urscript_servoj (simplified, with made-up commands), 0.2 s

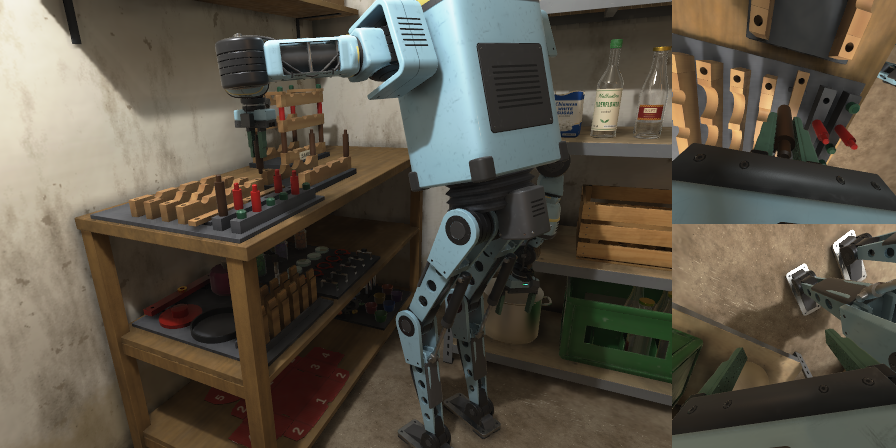R joints -5 15 -38 39 -157 6 -144, -26 -262 396, 6 14 -99, 30 94 15, 110. L joints 82 86 -70 118 86 -87 -30, 361 446 981, 0 0 -100, -88 -48 0, 21. Torso joints 479. Base. Camera -788 950 1172, 79 -52 -32, -56 -83 -4
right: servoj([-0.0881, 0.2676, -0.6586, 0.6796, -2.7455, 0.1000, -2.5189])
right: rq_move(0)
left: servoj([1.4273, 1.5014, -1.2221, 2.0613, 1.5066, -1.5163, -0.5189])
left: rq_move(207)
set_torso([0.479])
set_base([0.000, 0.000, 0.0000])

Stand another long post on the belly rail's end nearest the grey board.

right: servoj([-0.0815, 0.2654, -0.6733, 0.6616, -2.7348, 0.0904, -2.5173])
left: servoj([1.5065, 1.3328, -1.2748, 1.9548, 1.4783, -1.5628, -0.4659])
left: rq_move(253)
set_torso([0.481])
